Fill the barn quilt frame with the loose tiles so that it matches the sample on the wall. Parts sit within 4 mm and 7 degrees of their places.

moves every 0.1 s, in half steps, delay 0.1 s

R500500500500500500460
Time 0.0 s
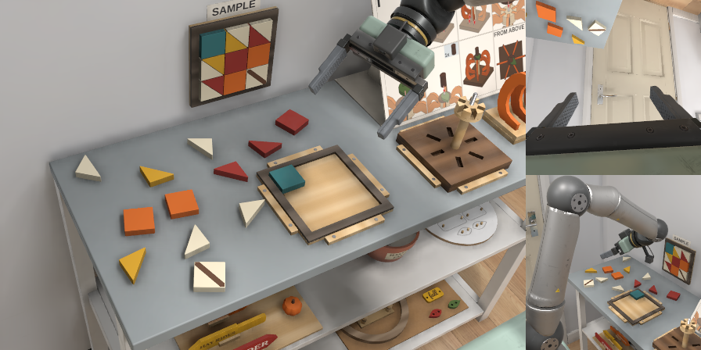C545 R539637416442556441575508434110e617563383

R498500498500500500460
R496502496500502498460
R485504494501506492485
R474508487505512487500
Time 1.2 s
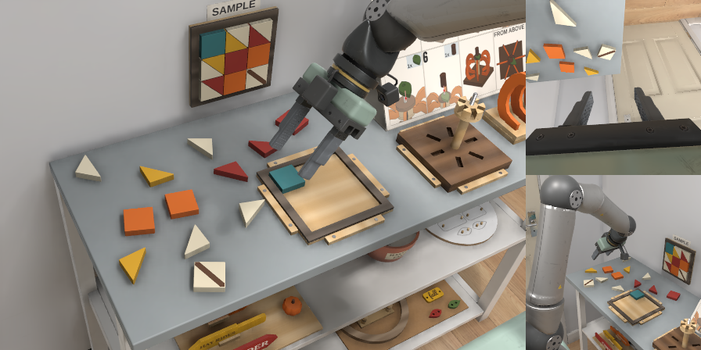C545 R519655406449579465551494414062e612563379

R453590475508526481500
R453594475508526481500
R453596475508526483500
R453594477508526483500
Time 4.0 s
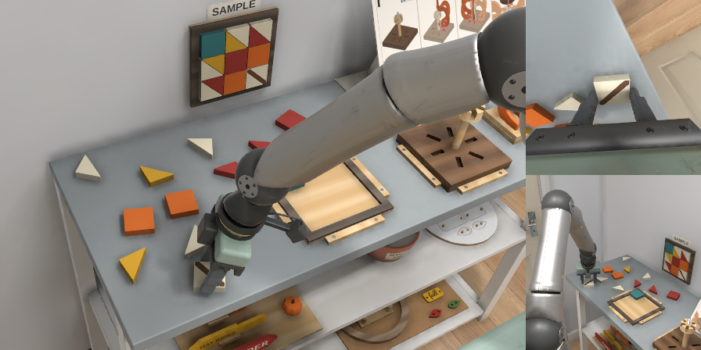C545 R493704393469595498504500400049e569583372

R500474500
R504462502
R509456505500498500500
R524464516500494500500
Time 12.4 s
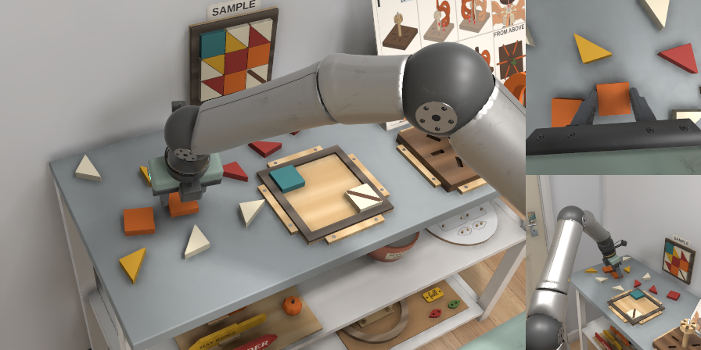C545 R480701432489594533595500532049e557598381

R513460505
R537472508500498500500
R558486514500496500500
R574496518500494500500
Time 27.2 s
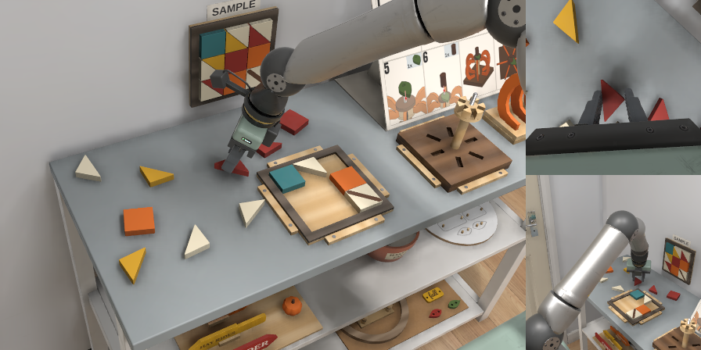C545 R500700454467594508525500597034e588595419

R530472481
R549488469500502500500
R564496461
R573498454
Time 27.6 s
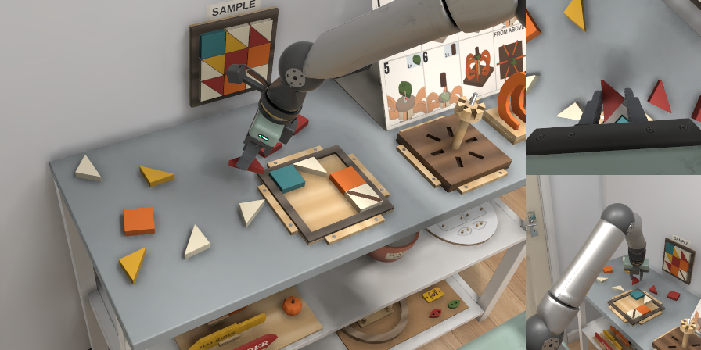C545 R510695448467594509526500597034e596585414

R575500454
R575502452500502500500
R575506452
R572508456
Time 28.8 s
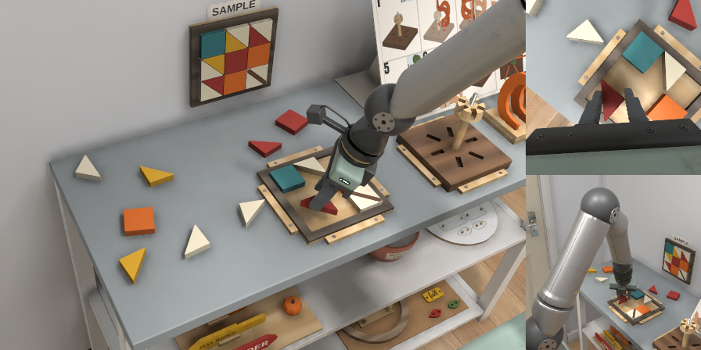C545 R538697431467594509527500596034e610572402

hold
R500504502
R500510502502498500500
R500512502
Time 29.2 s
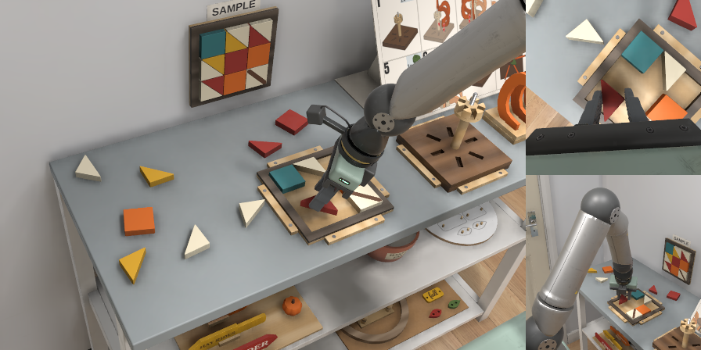C545 R538698431467594509527500596034e610572402

R498510500
R500510500
R500512500
R500512500
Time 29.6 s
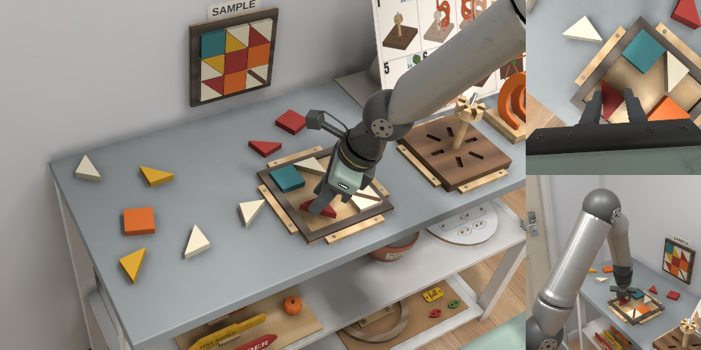C545 R538701431467594510527499596034e608573403

R500508500
R500506500
R500504500
hold
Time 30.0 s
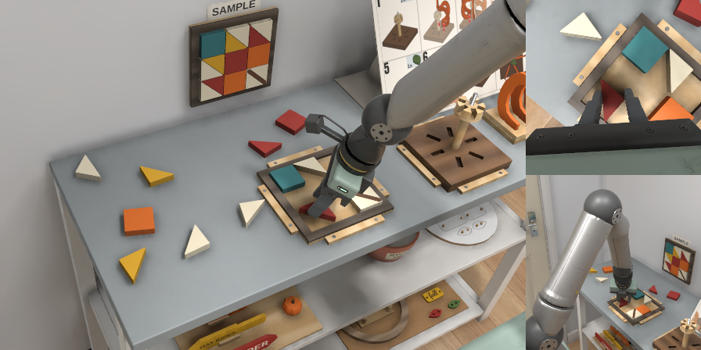C545 R538702431467594510527499596034e606574404

R500502500500500500510
R500502500500500500506
hold
hold
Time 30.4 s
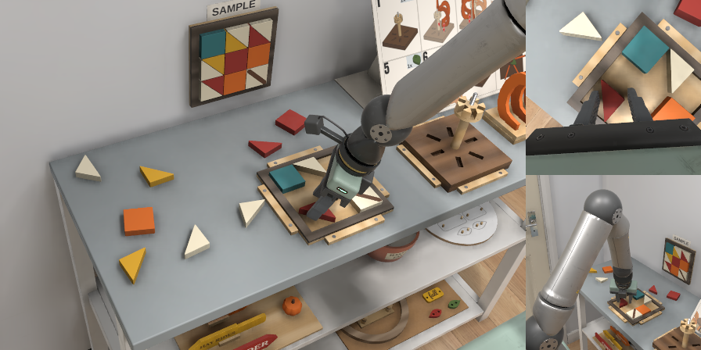C545 R538703431467594510527499596040e606574404

hold
hold
R500484500
R500468498
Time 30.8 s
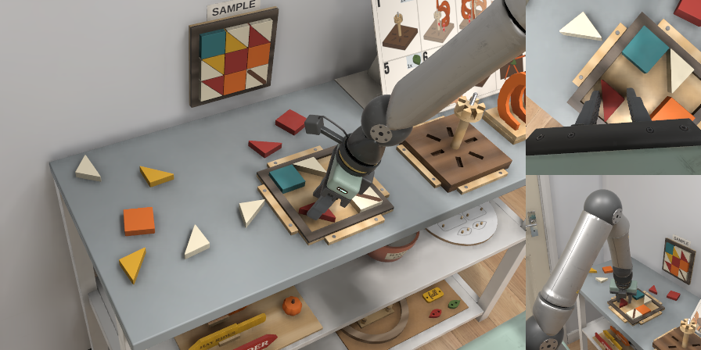C545 R538702431467594509527499596040e606574404

R496458496
R485460494500496500520
R462472482500486500500
R438488470500480500500
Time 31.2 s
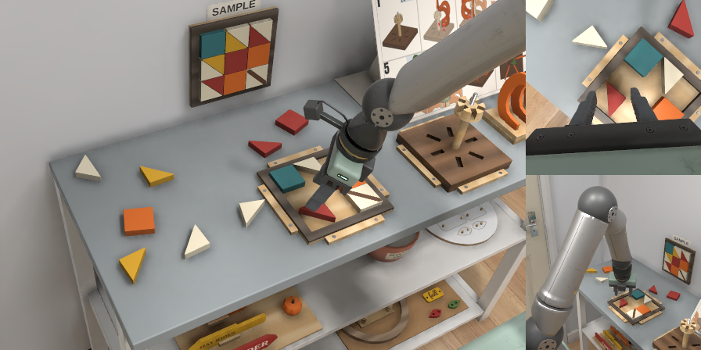C545 R534693429467594508522499598060e610571401

R419498462502474500500
R411498457502470500500
R406500454500468500500
R406500454500470502500
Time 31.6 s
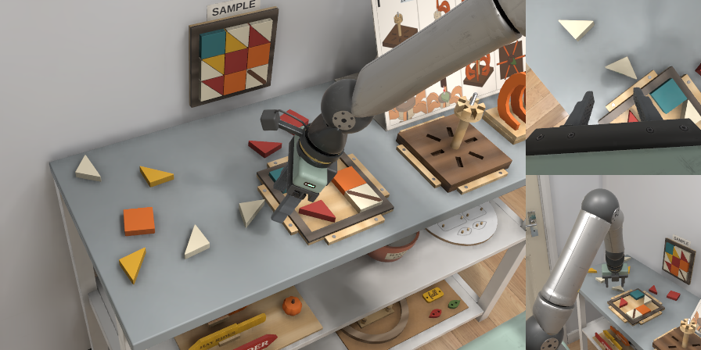C545 R515693420466594502500499600060e600576404

R406500454500470502500
R406500454500468500500
R407500456500468500500e446548526
R408500454500468502500
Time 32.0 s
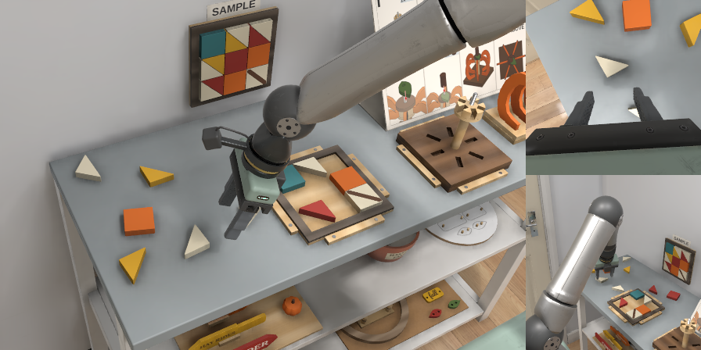C545 R497693411467594495480498598060e591582407

R409502456498468502500
R407504456498470502500
R409508456498470502500
R413514455498470502500
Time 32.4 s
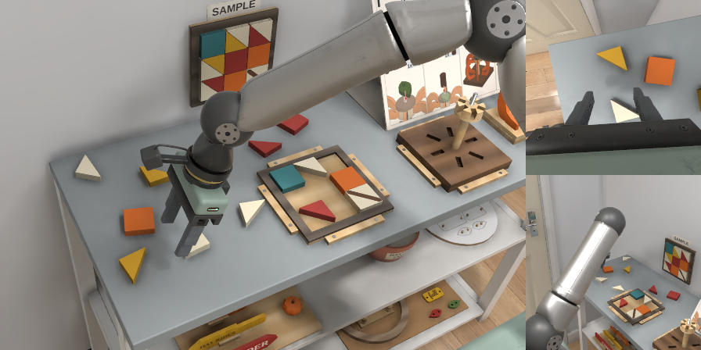C545 R475694399468594485454499589060e574598411

R426518464500476500500
R443518474500482500500
R466514484498488502500
R483510494
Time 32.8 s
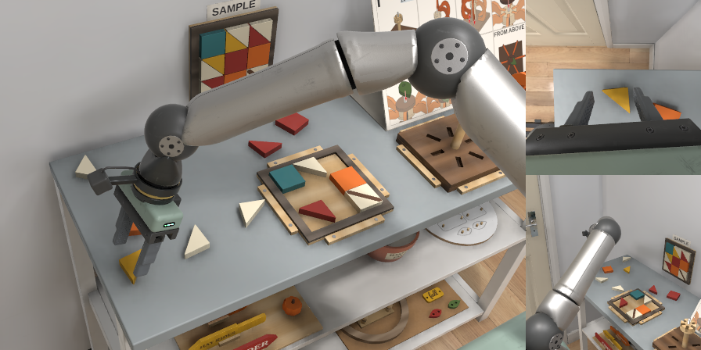C545 R463697393471594480442500581060e564609410

R494504497500498502500
hold
hold
hold
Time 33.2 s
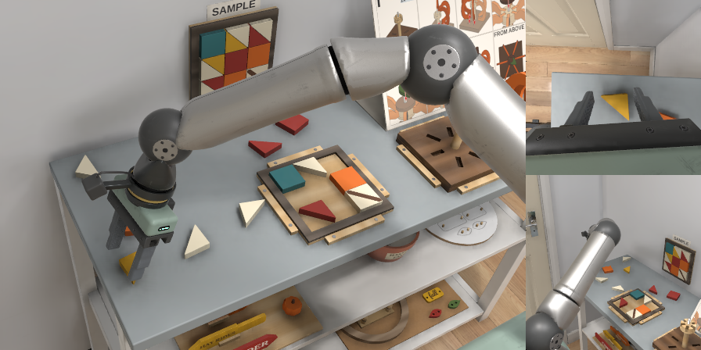C545 R461698392471593479441500580060e563611410

R498514498
R496526498500502498500
R496526498
R498518498
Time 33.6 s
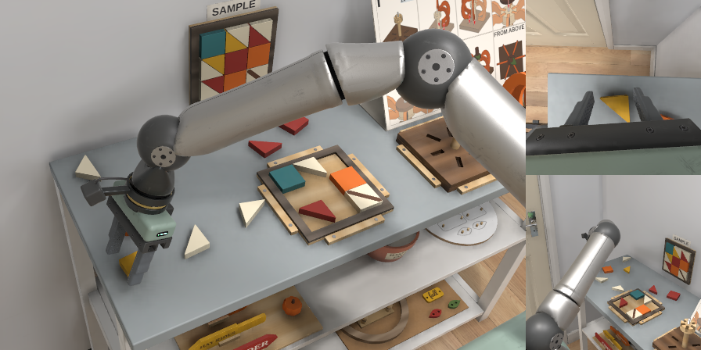C545 R461702392471593479441500581060e561613409

hold
hold
R500500500
hold
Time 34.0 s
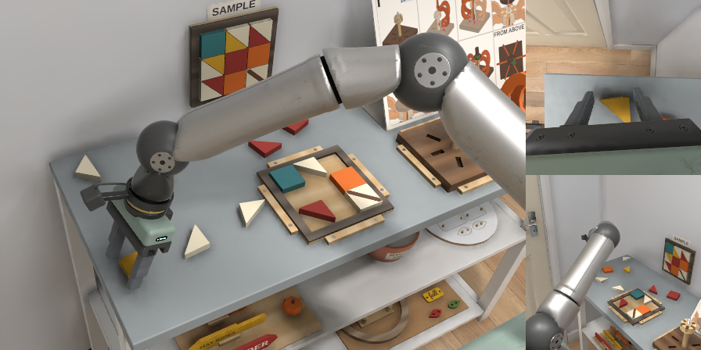C545 R461703392471593479441500581060e561614409

R500500500500500500483
hold
hold
R500500500500500500494
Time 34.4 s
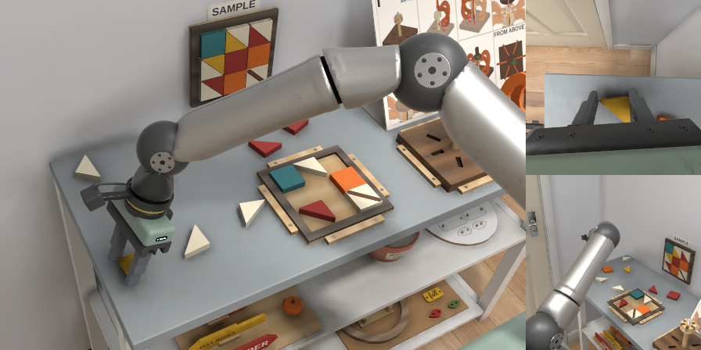C545 R461704392471593479441500581047e561614409

R500498500
R500486500
R500472500
R504462504500504500500
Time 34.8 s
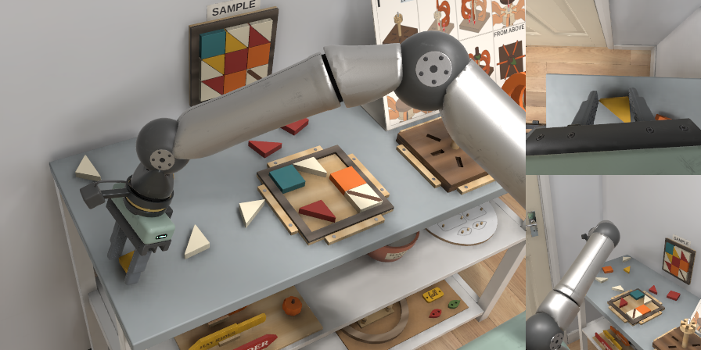C545 R460701392471593479441500581047e561613409

R513462511500510500500
R535474526500524500500
R555490540500538500500
R570496551500548500500
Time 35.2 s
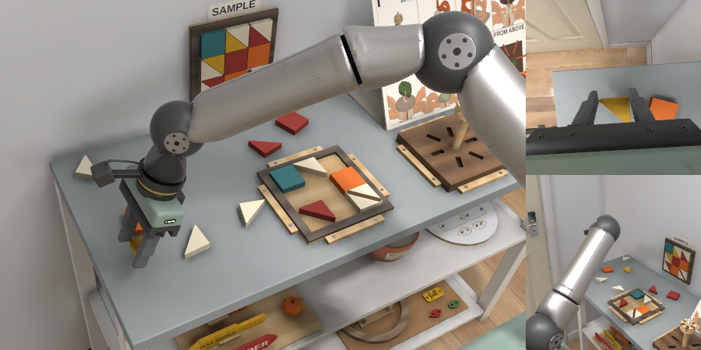C545 R468695397468593485457500590047e569602409

R579498558500554498500
R585500561500558498500
R585500563500558500500
R585500561500558500500
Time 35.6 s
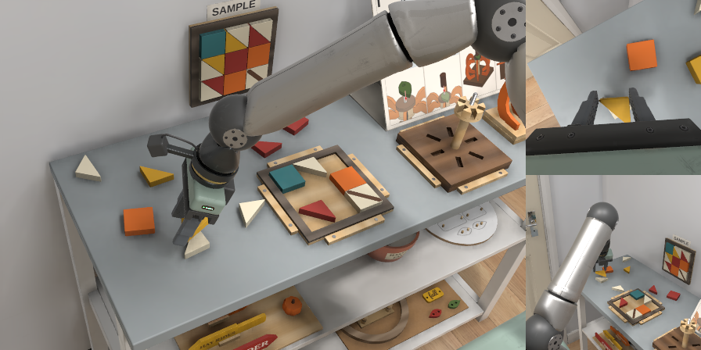C545 R483695409464593497493500600047e577591406

R583500561500558498500
R583500559500558498500
R585500561500558500500
R583500561500558500500
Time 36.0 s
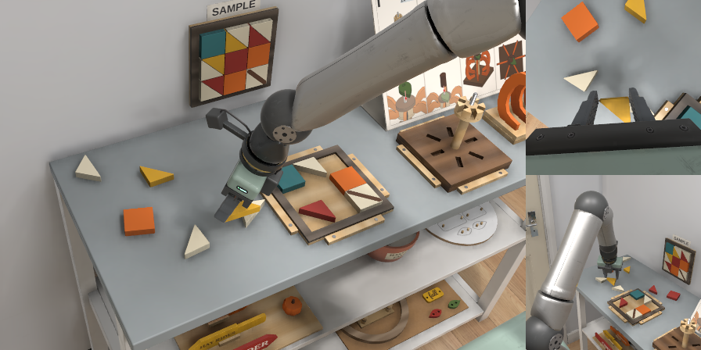C545 R504695424467593514542501591047e586578395

R583502561500558498500
R581504560500558498500
R579506558502556498500
R566508549502546498500e499494488
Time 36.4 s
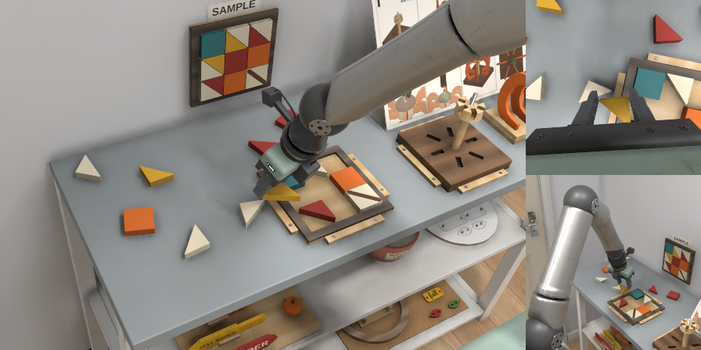C545 R522696438477594527577501564047e588575389

R550508537500536500500
R533506525500522500500
R513504511500510500500
R504502504
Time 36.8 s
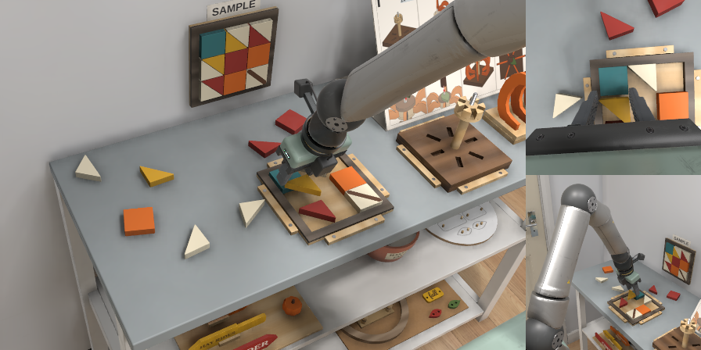C545 R529697443482594530587501550047e588574388

hold
R500500500
hold
hold
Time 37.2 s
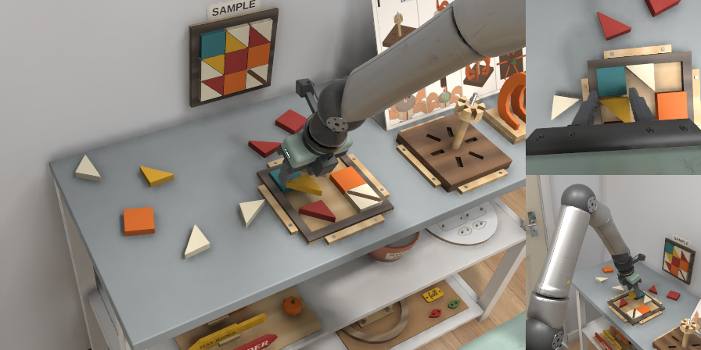C545 R530697444482594530587501549047e588575388

R500504500
R500508500502500498500
R500512500
R498512498
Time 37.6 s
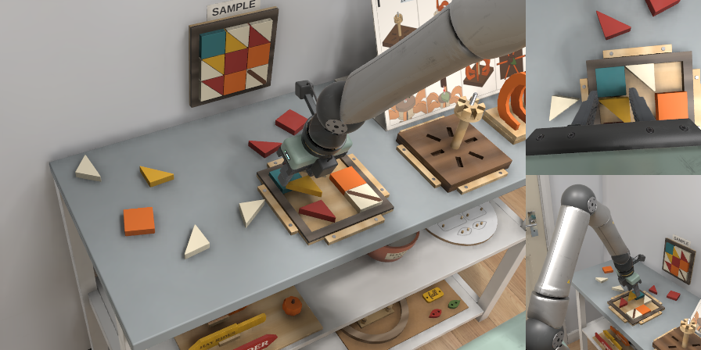C545 R530698444483594531587500549047e587575388

R500508500
R500506500
R500508502
R500510500
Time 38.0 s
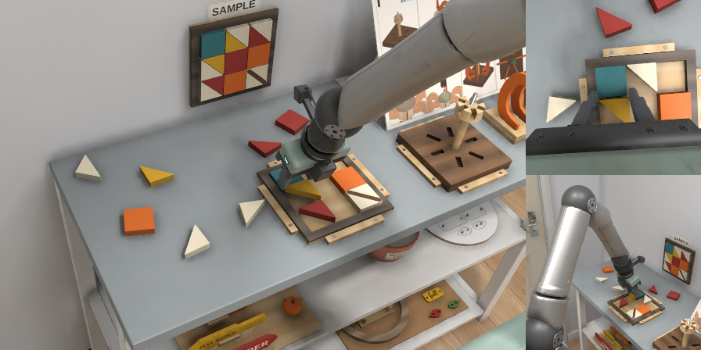C545 R530700444483593531587499549047e585576388

R500506500
R500504500
hold
R500500500500500500510
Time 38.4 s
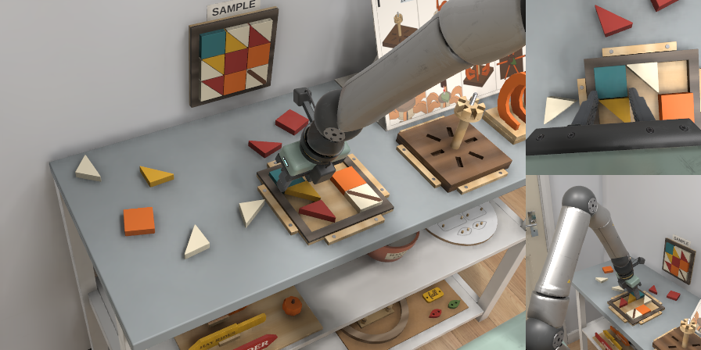C545 R529702444483593531587500549047e584577389

R500498500500500500506
R500500500
hold
hold
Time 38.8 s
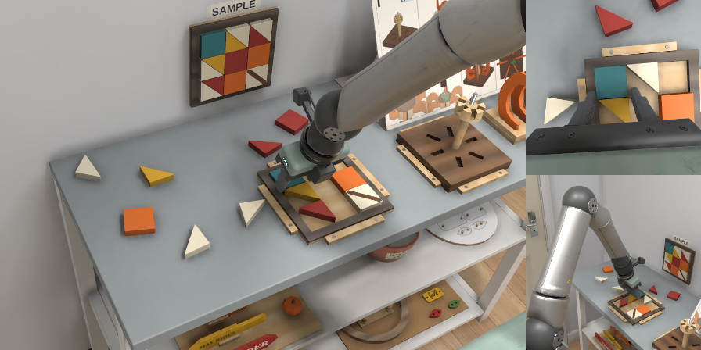C545 R529701444483593531587500549053e584577389

hold
hold
hold
R500486500
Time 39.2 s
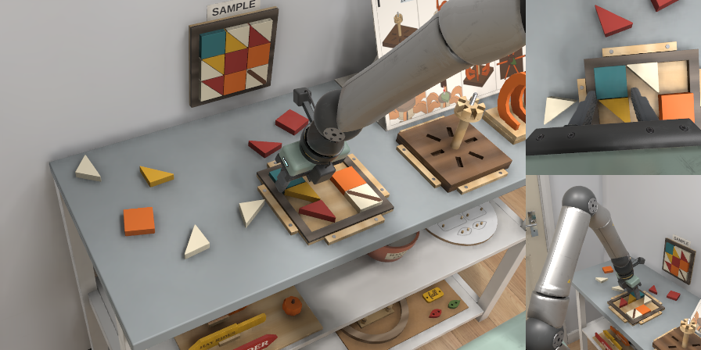C545 R529701444483593531587500549053e584577389

R498472500
R494464499500498500500
R484466500500494500495
R458476503500484502500
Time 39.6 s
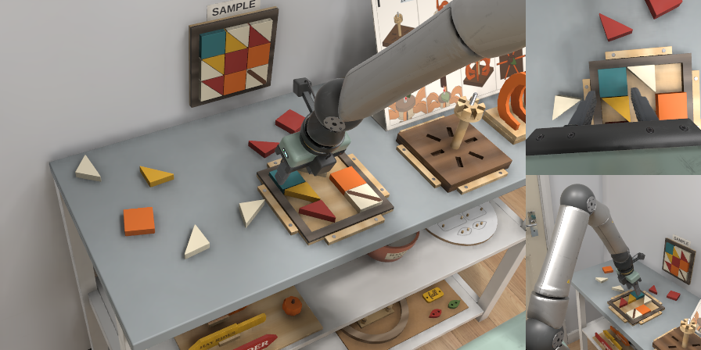C545 R528695444482593531586500551048e588574388

R432490503500474502500
R412498504500468500500
R400500503500464500500
R394500503500462502500
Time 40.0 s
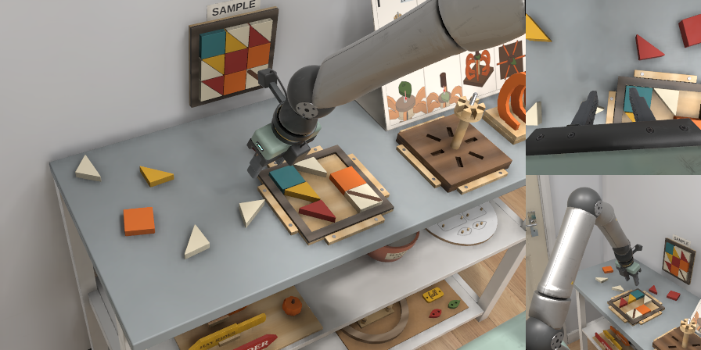C545 R509693444475593526572500569048e584580395

R396502503500462502500
R396502503500460502500
R396504503500460502500
R396510505502462502500
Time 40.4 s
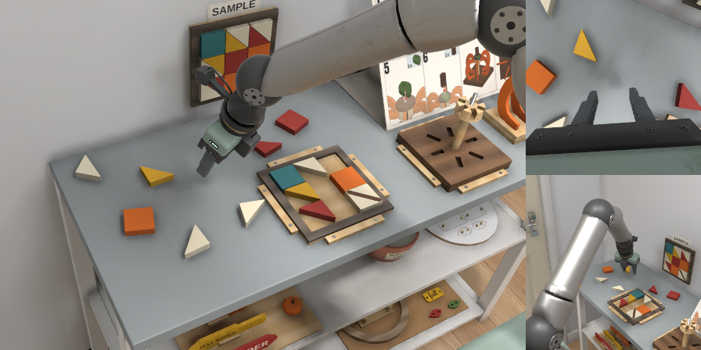C545 R489693445469593518552500586048e578588403

R400514503502464502500
R418518501500470502500
R438518503500478502500
R460514502500486502500
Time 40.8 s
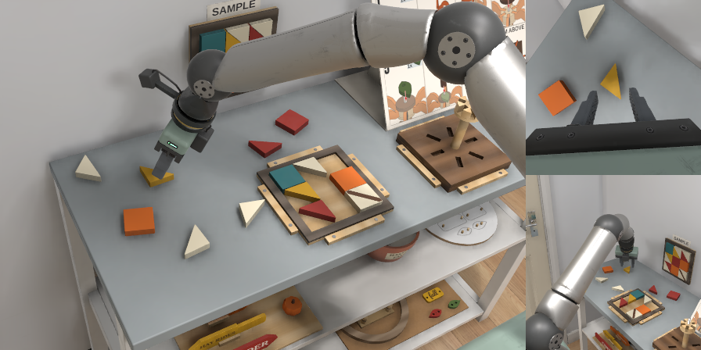C545 R470697445465593511529500596048e569604411

R480510500500492502500
R494504501
hold
hold
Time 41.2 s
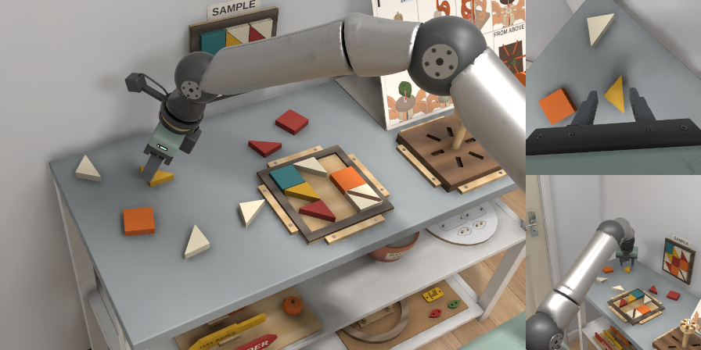C545 R465699445464593509524500597048e566610413

hold
R496514500
R492524501
R494526499
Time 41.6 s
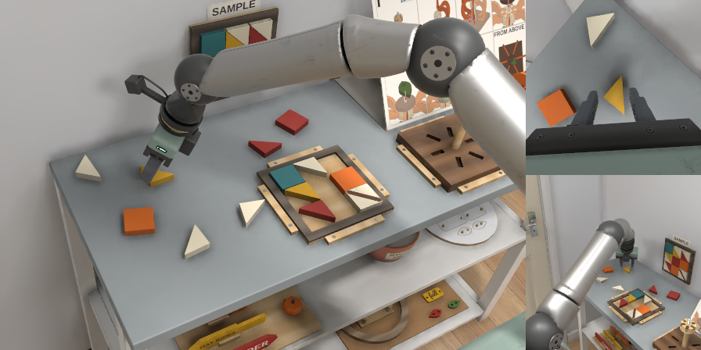C545 R465701445464593509524500597048e565610413

R498516498
R500510500
hold
hold
